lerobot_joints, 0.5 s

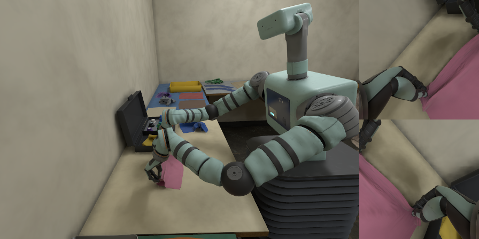R joints 61 26 -35 77 65 -104 74, 611 -114 29, -24 0 -97, 97 0 -24, 0, tips 13 35 104, 18 43 105, 4 42 105. L joints 66 25 -44 74 68 -100 79, 611 77 28, -24 0 -97, -97 0 24, 0, tips 14 -33 105, 18 -43 106, 3 -38 104. Torso joints 187. Base. Camera 493 706 548, 2 -93 -38, -100 -1 -4
{"right_j1.pos": 60.5, "right_j2.pos": 25.5, "right_j3.pos": -34.7, "right_j4.pos": 77.2, "right_j5.pos": 65.2, "right_j6.pos": -104.3, "right_j7.pos": 73.7, "right_grip.pos": 0, "right_thumb_x.pos": 12.5, "right_thumb_y.pos": 34.9, "right_thumb_z.pos": 103.7, "right_index_x.pos": 17.8, "right_index_y.pos": 43.1, "right_index_z.pos": 105.3, "right_middle_x.pos": 3.6, "right_middle_y.pos": 42.2, "right_middle_z.pos": 104.7, "left_j1.pos": 66.3, "left_j2.pos": 25.4, "left_j3.pos": -44.4, "left_j4.pos": 74.2, "left_j5.pos": 68.1, "left_j6.pos": -99.9, "left_j7.pos": 79.3, "left_grip.pos": 0, "left_thumb_x.pos": 13.6, "left_thumb_y.pos": -33.4, "left_thumb_z.pos": 105.0, "left_index_x.pos": 18.1, "left_index_y.pos": -43.2, "left_index_z.pos": 105.8, "left_middle_x.pos": 3.4, "left_middle_y.pos": -38.2, "left_middle_z.pos": 104.2, "t1.pos": 186.8, "forward.pos": 0.0, "left.pos": 0.0, "turn_left.pos": 0.0}

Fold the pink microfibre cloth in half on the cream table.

{"right_j1.pos": 62.7, "right_j2.pos": 23.9, "right_j3.pos": -35.0, "right_j4.pos": 69.8, "right_j5.pos": 64.0, "right_j6.pos": -99.9, "right_j7.pos": 69.1, "right_grip.pos": 0, "right_thumb_x.pos": 19.4, "right_thumb_y.pos": 72.3, "right_thumb_z.pos": 78.1, "right_index_x.pos": 15.1, "right_index_y.pos": 16.1, "right_index_z.pos": 88.4, "right_middle_x.pos": 4.4, "right_middle_y.pos": 29.1, "right_middle_z.pos": 96.3, "left_j1.pos": 68.3, "left_j2.pos": 23.0, "left_j3.pos": -44.4, "left_j4.pos": 66.1, "left_j5.pos": 67.3, "left_j6.pos": -95.8, "left_j7.pos": 74.1, "left_grip.pos": 0, "left_thumb_x.pos": 19.4, "left_thumb_y.pos": -75.0, "left_thumb_z.pos": 76.6, "left_index_x.pos": 14.6, "left_index_y.pos": -14.8, "left_index_z.pos": 88.4, "left_middle_x.pos": 4.9, "left_middle_y.pos": -26.3, "left_middle_z.pos": 95.9, "t1.pos": 186.7, "forward.pos": 0.0, "left.pos": 0.0, "turn_left.pos": 0.0}
